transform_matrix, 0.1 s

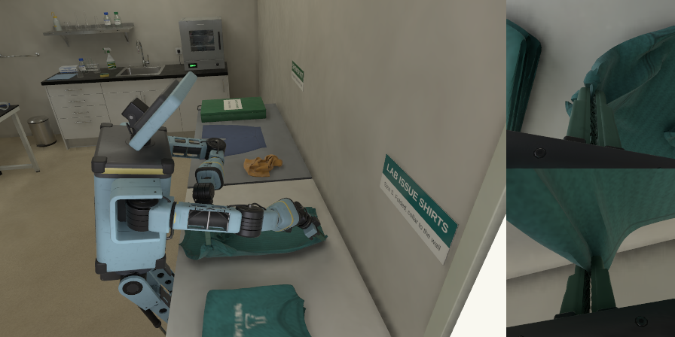R 710 -181 64, 64 -9 -76, 19 98 4, 4. L 222 -119 135, -8 -39 -92, 9 91 -40, 4. Base. Camera 122 -1123 1042, 25 83 -50, 95 -30 -3
right matrix: -0.745 0.193 0.638 0.710 0.174 0.980 -0.093 -0.181 -0.644 0.042 -0.764 0.064; gripper: 0.004
left matrix: -0.992 0.090 -0.083 0.222 0.116 0.912 -0.394 -0.119 0.041 -0.400 -0.915 0.135; gripper: 0.004
base: 0.000 0.000 0.000

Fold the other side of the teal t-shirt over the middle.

right matrix: -0.743 0.185 0.643 0.712 0.172 0.982 -0.083 -0.171 -0.647 0.049 -0.761 0.067; gripper: 0.000
left matrix: -0.989 0.115 -0.092 0.228 0.143 0.894 -0.425 -0.091 0.033 -0.433 -0.901 0.146; gripper: 0.000
